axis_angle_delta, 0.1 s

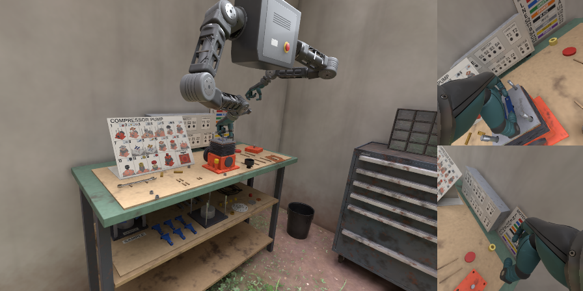R 299 -378 382, 0 1 -100, 91 42 0, 25, tips 16 19 106, 16 75 107, 6 43 74, -10 40 66. L 155 52 180, 0 0 -100, -100 4 0, 26, tips 16 -19 106, 16 -75 107, 6 -45 65, -10 -42 57. Base. Camera -636 908 425, 68 -70 -24, -70 -71 6

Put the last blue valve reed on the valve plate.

right position: 0.0 0.0 0.0; gripper: 2.5; thumb: 0.0 0.0 0.0; index: 0.0 0.0 0.0; ring: 0.0 0.0 0.0
left position: 0.0 0.0 -0.6; gripper: 1.0; thumb: 0.0 -0.3 -0.1; index: 0.0 0.4 -0.1; middle: 0.0 0.0 0.0; ring: 0.0 0.0 0.0
base: 0.0 0.0 0.0
